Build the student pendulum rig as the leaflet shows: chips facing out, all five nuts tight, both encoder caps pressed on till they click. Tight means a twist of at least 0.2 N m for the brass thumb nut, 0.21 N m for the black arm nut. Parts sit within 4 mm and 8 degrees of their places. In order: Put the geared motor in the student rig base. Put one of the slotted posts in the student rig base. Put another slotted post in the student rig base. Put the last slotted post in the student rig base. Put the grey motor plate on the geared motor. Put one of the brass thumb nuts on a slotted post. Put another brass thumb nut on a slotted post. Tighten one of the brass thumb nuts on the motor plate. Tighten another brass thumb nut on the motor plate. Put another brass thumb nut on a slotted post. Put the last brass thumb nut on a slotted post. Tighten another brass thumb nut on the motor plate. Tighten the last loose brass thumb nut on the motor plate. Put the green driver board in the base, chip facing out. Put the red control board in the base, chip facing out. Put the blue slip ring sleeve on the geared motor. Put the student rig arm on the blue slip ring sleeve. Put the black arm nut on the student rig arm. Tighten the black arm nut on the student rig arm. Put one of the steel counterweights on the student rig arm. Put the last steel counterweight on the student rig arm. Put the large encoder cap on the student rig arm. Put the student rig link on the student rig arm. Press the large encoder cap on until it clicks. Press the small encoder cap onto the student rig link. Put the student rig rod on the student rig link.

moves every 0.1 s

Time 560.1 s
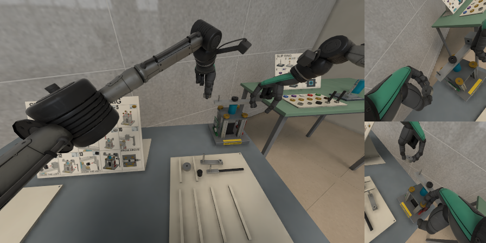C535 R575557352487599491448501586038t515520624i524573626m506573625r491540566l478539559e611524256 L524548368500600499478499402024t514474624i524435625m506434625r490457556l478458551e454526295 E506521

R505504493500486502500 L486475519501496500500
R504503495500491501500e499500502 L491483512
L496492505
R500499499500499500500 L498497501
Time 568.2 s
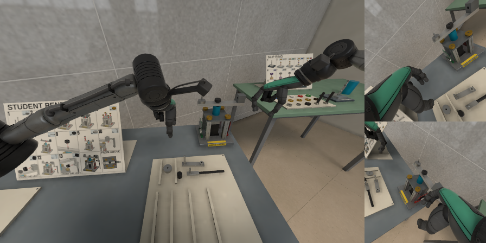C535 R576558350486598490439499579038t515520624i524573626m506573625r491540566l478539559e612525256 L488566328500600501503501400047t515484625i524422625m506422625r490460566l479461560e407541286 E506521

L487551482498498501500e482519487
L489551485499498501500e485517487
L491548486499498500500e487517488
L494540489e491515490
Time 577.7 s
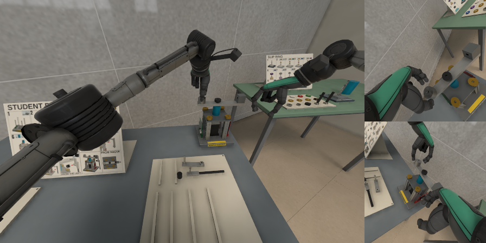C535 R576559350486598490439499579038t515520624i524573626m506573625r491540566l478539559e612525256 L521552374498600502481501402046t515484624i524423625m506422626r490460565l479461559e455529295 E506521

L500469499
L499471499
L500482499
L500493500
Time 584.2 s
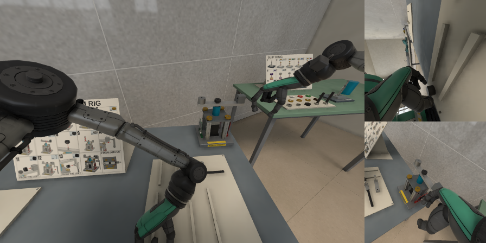C535 R576559350486598490439499579038t515520624i524573626m506573625r491540566l478539559e612525256 L481605258505564423600501507024t515481625i515426625m506456574r490460566l479461560e440520294 E506521

L500508496
hold
hold
Lt500496500i500503500
Lt500494500i500505500
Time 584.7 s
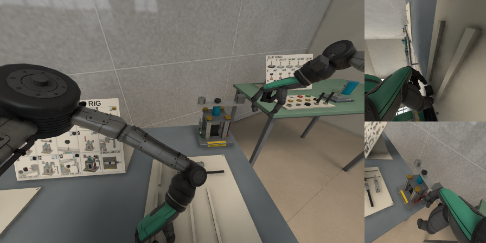C535 R576559350486598490439499579038t515520624i524573626m506573625r491540566l478539559e612525256 L481607258505564424600501507022t515479625i516427626m506456574r490460566l479461560e440521294 E506521

hold
Lt500495500i500505500
Lt500495500i500505500
Li500505500
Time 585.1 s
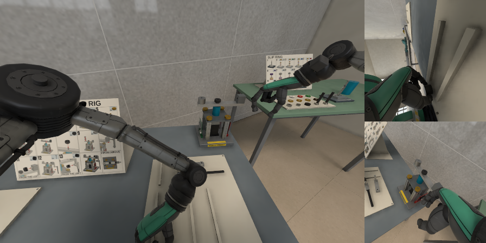C535 R576559350486598490439499579038t515520624i524573626m506573625r491540566l478539559e612525256 L481607258505564424600501507013t515473625i516433626m506456574r490460566l479461560e440521294 E506521

Lt499500500i499501500
Lt500496499i500505499m500500499l500500499
Lt501492498i501507498m500500497r500500497l501500497
Lt501492498i501507498
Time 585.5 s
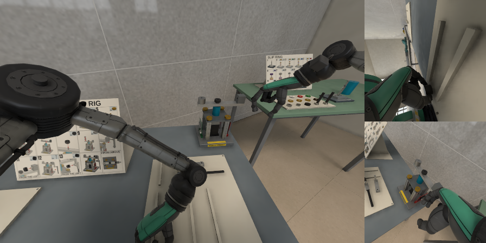C535 R576559350486598490439499579038t515520624i524573626m506573625r491540566l478539559e612525256 L481607258505564424600501507012t515472624i516434625m506456572r490460564l479461558e440521294 E506521

Lt501492498i501508498m500500497r500500497l501500497
Lt500492498m500500497r500500497l500500497
Lm500500497
Lm500500497r500500497l500500498
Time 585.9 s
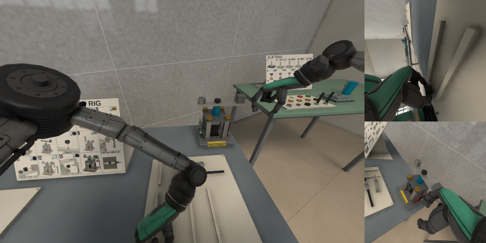C535 R576559350486598490439499579038t515520624i524573626m506573625r491540566l478539559e612525256 L481607258505564424600501507011t515472624i516434625m506456569r491460561l479461555e440521294 E506521

hold
L500499500m500500497r499499498l500499498
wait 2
Lm500500499r500499499l500499499
hold
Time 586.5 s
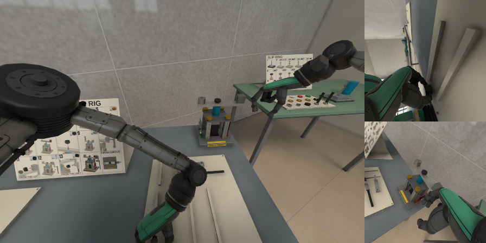C535 R576559350486598490439499579038t515520624i524573626m506573625r491540566l478539559e612525256 L481607258505564424600501507011t515472624i516434625m506456565r490459558l478459552e440521294 E506521

L500495500
L500490499
L500485499
L500481499
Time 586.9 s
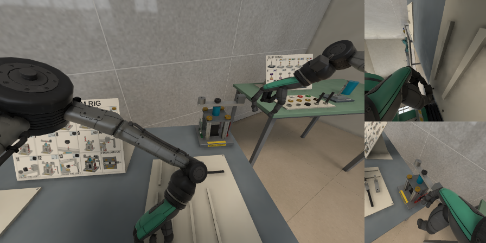C535 R576559350486598490439499579038t515520624i524573626m506573625r491540566l478539559e612525256 L481602258505564424600501507011t515472624i516434625m506456565r490458558l478459552e439519294 E506521

L500479500
L500481500
L500488500
hold
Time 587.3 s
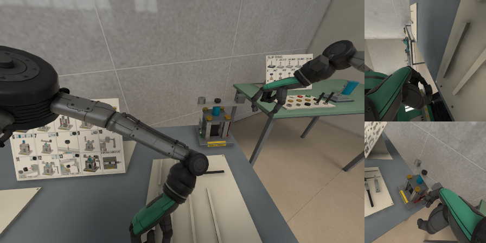C535 R576559350486598490439499579038t515520624i524573626m506573625r491540566l478539559e612525256 L481596258505564424600501507011t515472624i516434625m506456565r490458558l478459552e437515292 E506521

hold
hold
R497501498499496500500 L498497504501504498500
R494503495499491500500 L496493509503508496500
R491506493500486500500 L494490514506511494500
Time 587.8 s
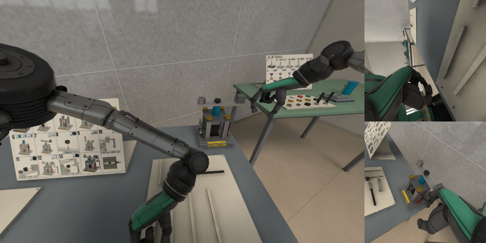C535 R575560349486598488434500575038t515520624i524573626m506573625r491540566l478539559e611526257 L480594260503566425600498502011t515472624i516434625m506456565r490458558l478459552e436513292 E506521

R490507492500483499500 L493489516507513492500e492482492
R489507492499481499500 L492488518507515491500
R488508491498480500500 L491488518507515491500
R488507491499480500500 L491487518508515491500
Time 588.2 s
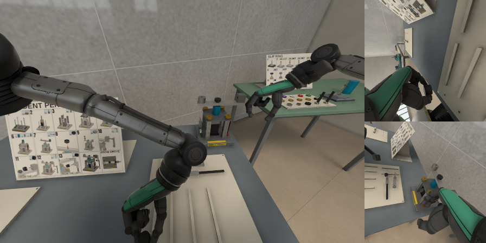C535 R571562345491598484417502555038t515520624i524573626m506573625r491540566l478539559e608528261 L476589267497573432597486481011t515472624i516434625m506456565r490458558l478459552e431506288 E506521

R488508491499481500500e490502510 L492488518508515491500
R488508491499481500500e489500511 L492488519508516491500
R488508491499481500500 L491488518508516491500
R488508491499481499500 L491488518508515491500t502492498r500499500
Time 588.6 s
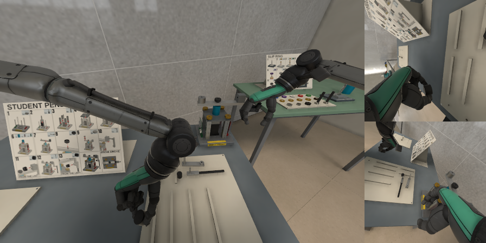C535 R566566341497598481404502529038t515520624i524573626m506573625r491540566l478539559e604529265 L473585275493581442587477457011t515472624i516434625m506456565r490458558l478459552e423501283 E506521

R488508491499481499500 L491487518507515492500
R488508491499480500500 L491487519507515492500
R489508491499481500500 L491488518508515491500
R488508491499481500500 L491488518508515491500
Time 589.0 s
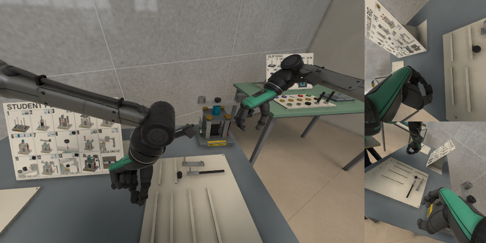C535 R561570338503598480400503501038t515520624i524573626m506573625r491540566l478539559e598530270 L469580284492587452572472437011t516472624i516434625m506456565r490458558l478459552e412500277 E506521

R488508491498481499500 L490488518508515491500
R488508491498481499500e485500510 L490488518508515491500e471503480
R488508491499481500500e487499508 L490488518508515491500
R488508490499481500500 L491487518508515491500t500493498
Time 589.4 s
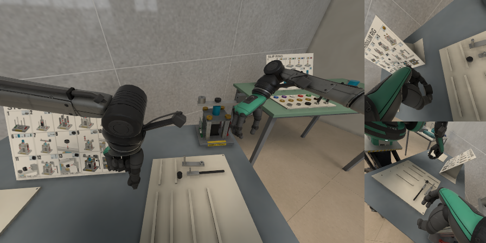C535 R557574334510597480404504473038t515520624i524573626m506573625r491540566l478539559e593531274 L465575292495593464552471420011t516472624i516434625m506456565r490458558l478459552e400502269 E506521

R488508490499480499500 L491488518507516491500
R488508490499480499500 L490488519508516491500e470525480
R488508491499481500500 L489488518508515491500e471529480
R488509490499481500500 L489488518508514491500
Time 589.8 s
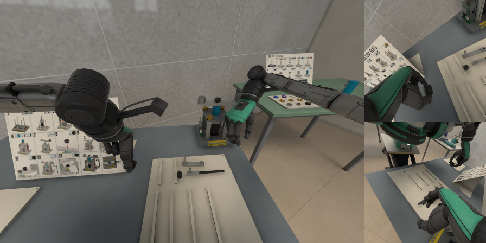C535 R552577330516597482415504447038t515520624i524573626m506573625r491540566l478539559e588532277 L461570301501597474528475407012t516472624i516434625m506456565r490458558l478459552e387511260 E506521

R489508490499481500500 L490488518508515491500
R489509490498481499500 L490489518507515491500
R488508491499481499500 L490488519507515491500
R488508491499481500500e490498504 L489488519508515491500
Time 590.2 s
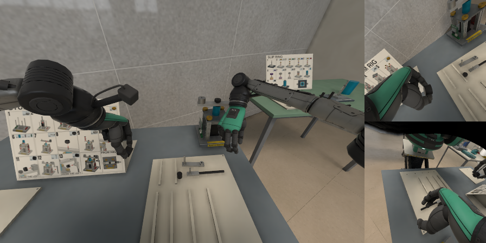C535 R547581326521597486434504425038t515520624i524573626m506573625r491540566l478539559e583534279 L457566309509598483504483402012t516472624i516434625m506456565r490458558l478459552e379521251 E506521

R488508490499481500500e490493504 L490488519508515491500
R489508490499481500500e489492504 L490489518507515491500
R489508490499481500500e488491505 L490490517507514491500
R489508490499481499500e488490503 L491491515507511492500
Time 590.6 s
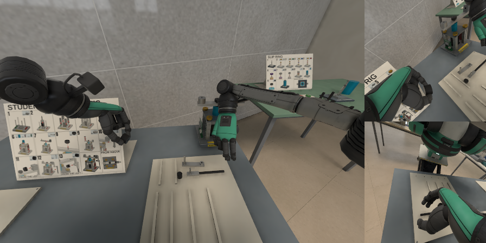C535 R542585322525597491458503409038t515520624i524573626m506573625r491540566l478539559e579531281 L454561317519598490481494402012t516472624i516434625m506456565r490458558l478459552e375528244 E506521

R489508490499482499500e489492503 L494493512505509494500
R491505492499485500500e491493502 L497495506503505497500
R494505494499489500500e492494502
R496502497499494500500e495495500 L500499500
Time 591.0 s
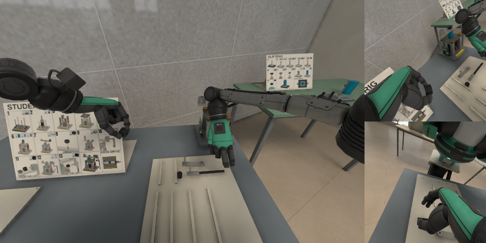C535 R538588319527596496479502402038t515520624i524573626m506573625r491540566l478539559e575528281 L452559321524597493472500404012t516472624i516434625m506456565r490458558l478459552e374530241 E506521

hold
R500500500500500500500
hold
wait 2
L501500499
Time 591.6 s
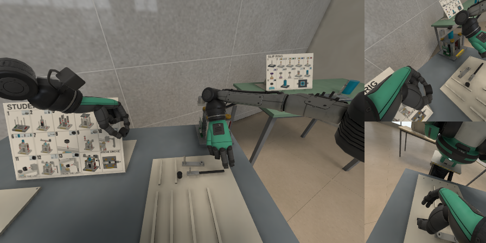C535 R538588319527596496481502402038t515520624i524573626m506573625r491540566l478539559e574527282 L452559321524597493473500404012t516472624i516434625m506456565r490458558l478459552e374530241 E506521

hold
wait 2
Rt500499500i500501500m500499500
Rt500493502i498510502m499492496
Rt500481502i496521501m499478479 Lt499493499
